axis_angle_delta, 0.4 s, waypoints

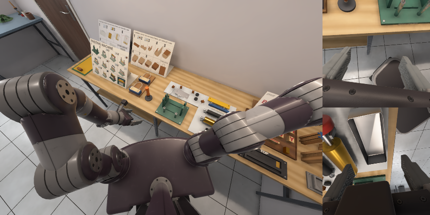R 154 -388 89, 23 34 -91, -82 57 0, 94. L 325 110 132, 36 -50 -79, -80 -60 1, 94. Base. Camera 7 -11 746, 50 -7 -86, -15 -99 0

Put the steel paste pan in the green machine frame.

right position: 0.9 0.9 -2.5; rotation: 0.54 -0.29 -0.79 0.4; gripper: 7.6
left position: 0.0 0.0 0.0; rotation: -0.95 0.15 -0.29 0.1
base: 0.0 0.0 0.0
